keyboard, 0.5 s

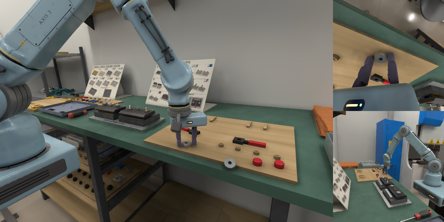R 31 242 488, 1 100 0, -100 1 -6, 35. Base. Camera 267, -2 28 96, 100 6 0

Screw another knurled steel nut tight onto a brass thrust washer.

> d1 f1 x13
